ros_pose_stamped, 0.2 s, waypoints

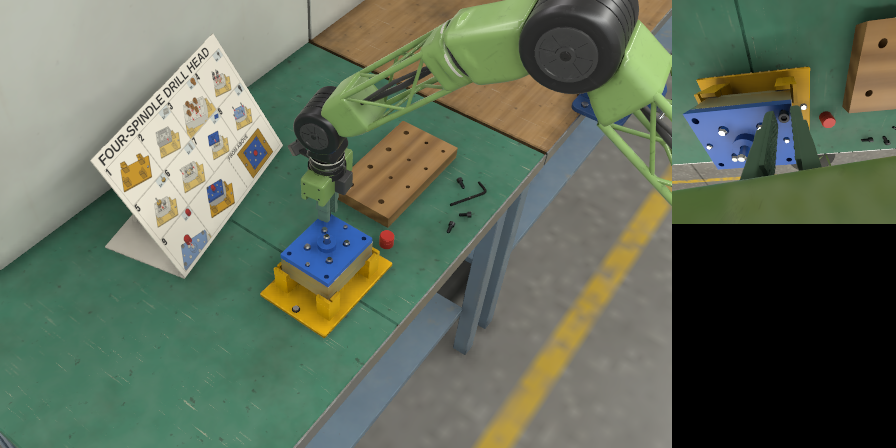R 952 -132 112, 0 0 -100, -19 -98 0, 18. Base. Camera 633 786 1202, 21 -62 -75, -95 -32 0
pose: {position: {x: 0.9523, y: -0.1316, z: 0.1118}, orientation: {x: 0.996, y: -0.094, z: 0.000, w: 0.001}}
gripper: {position: 0.0184}
base: {forward: 0.0000, left: 0.0000, turn_left: 0.000}

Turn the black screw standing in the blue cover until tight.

pose: {position: {x: 0.9521, y: -0.1315, z: 0.1120}, orientation: {x: 0.997, y: 0.076, z: 0.000, w: 0.001}}
base: {forward: 0.0000, left: -0.0001, turn_left: 0.000}
